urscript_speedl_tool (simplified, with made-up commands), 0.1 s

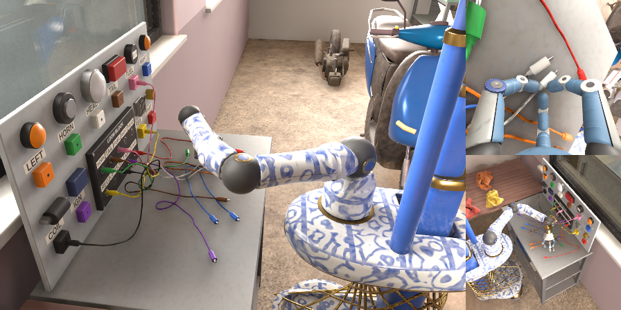R -54 735 1209, 27 84 46, 96 -27 -7, 15, tips 0 -15 133, 13 8 132, -13 7 133. Base. Camera 742, 0 51 86, 100 -1 0

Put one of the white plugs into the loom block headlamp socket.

speedl(in_tool([-0.014, -0.008, 0.030, 0.00, 0.00, 0.00]), a=5)
rq_move(238)
set_thumb([0.000, 0.023, -0.003])
set_index([0.000, 0.000, 0.000])
set_middle([0.024, -0.015, -0.004])
set_base([0.000, 0.000, 0.00])
